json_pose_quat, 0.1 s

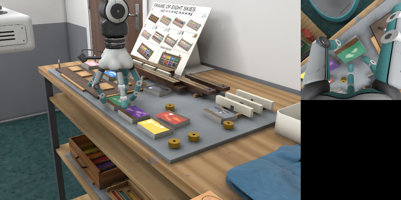R 396 -54 42, 0 0 -100, 100 0 0, 72, tips 0 -44 147, 113 -37 129, 25 36 146, -26 35 146, -113 -37 129. Base. Camera -13 -855 369, 51 78 -36, 83 -55 0
{"arm": {"position": [0.396, -0.054, 0.042], "rotation": [0.000, -0.708, -0.706, -0.001], "gripper": 0.072, "thumb": [0.000, -0.044, 0.147], "index": [0.113, -0.037, 0.129], "middle": [0.025, 0.036, 0.146], "ring": [-0.026, 0.035, 0.146], "little": [-0.113, -0.037, 0.129]}, "base": [0.000, 0.000, 0.000]}

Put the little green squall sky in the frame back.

{"arm": {"position": [0.396, -0.054, 0.037], "index": [0.112, -0.037, 0.130], "middle": [0.025, 0.035, 0.146]}}
